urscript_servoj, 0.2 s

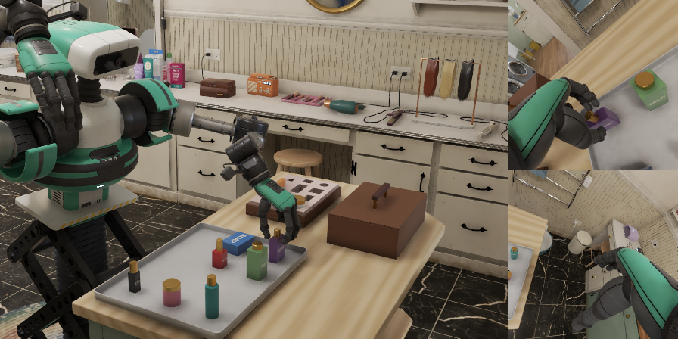R joints 134 62 -71 90 -98 111 -145, 464 -354 429, 0 0 -100, 98 -21 0, 96, tips 15 -12 123, 21 106 124, 4 106 125, -13 107 122, -28 104 102. L joints 83 40 -71 102 44 -86 68, 586 126 67, 0 0 -100, -98 -18 0, 35, tips 15 -22 124, 24 -72 125, 6 -72 125, -10 -40 66, -21 -39 60. Torso joints 211. Base. Camera 1370 -953 691, -59 74 -32, 78 63 1
servoj([2.3453, 1.0816, -1.2433, 1.5663, -1.7048, 1.9324, -2.5312]) # right
rq_move(0) # right
set_thumb([0.015, -0.012, 0.123]) # right
set_index([0.021, 0.106, 0.124]) # right
set_middle([0.004, 0.106, 0.125]) # right
set_ring([-0.013, 0.107, 0.122]) # right
set_little([-0.028, 0.104, 0.102]) # right
servoj([1.4414, 0.6959, -1.2464, 1.7871, 0.7741, -1.5005, 1.1834]) # left
rq_move(163) # left
set_thumb([0.015, -0.022, 0.124]) # left
set_index([0.024, -0.072, 0.125]) # left
set_middle([0.006, -0.072, 0.125]) # left
set_ring([-0.010, -0.040, 0.066]) # left
set_little([-0.021, -0.039, 0.060]) # left
set_torso([0.211])
set_base([0.000, 0.000, 0.0000])

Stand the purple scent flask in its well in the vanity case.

servoj([1.4228, 0.6977, -1.2536, 1.7881, 0.7554, -1.4841, 1.1922]) # left
rq_move(210) # left
set_thumb([0.015, -0.031, 0.124]) # left
set_index([0.024, -0.064, 0.125]) # left
set_middle([0.006, -0.065, 0.125]) # left
set_ring([-0.010, -0.041, 0.066]) # left
set_little([-0.022, -0.039, 0.059]) # left
set_base([0.000, 0.000, 0.0001])
